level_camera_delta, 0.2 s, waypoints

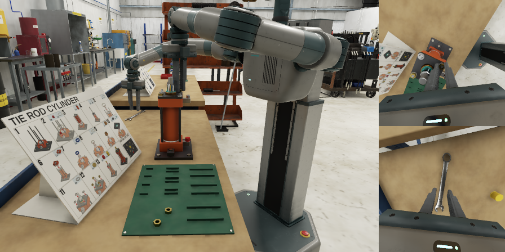R -318 385 1418, 0 100 0, 96 0 -30, 34. L -36 181 980, 0 100 0, 81 0 59, 16. Base. Camera 430, 0 33 94, 100 -1 0

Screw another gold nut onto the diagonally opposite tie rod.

R500500500 L500500500500501500484 B500500500
